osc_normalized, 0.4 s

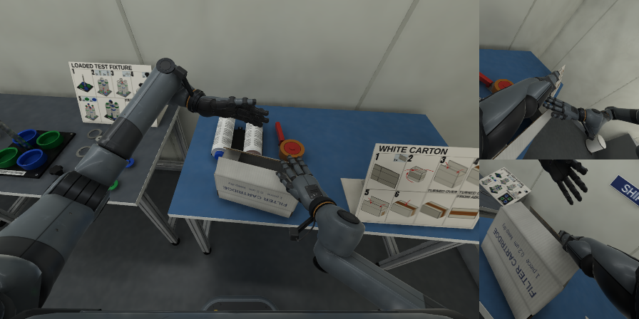R 441 -164 957, 39 6 -92, 90 17 40, 27, tips 58 103 74, 33 141 99, 6 153 102, -22 143 99. L 519 2 1146, -86 -46 -22, -49 86 15, 26, tips 58 -103 74, 33 -140 100, 6 -150 106, -22 -144 97. Base. Head 0 52. Camera 127 -1 1517, 62 0 -78, 0 -100 0

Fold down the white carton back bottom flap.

[-0.057, 0.088, 0.067, -0.014, 0.028, 0.014, 0.45, 0.000, 0.000, 0.000, -0.002, 0.001, 0.001, 0.000, 0.000, 0.000, 0.003, 0.002, 0.002, -0.042, 0.069, -0.251, 0.223, -0.621, 0.199, 0.45, 0.000, 0.000, 0.000, 0.000, 0.000, 0.000, 0.000, 0.000, 0.000, 0.000, 0.000, 0.000, 0.000, 0.000, 0.000, 0.000, 0.000]
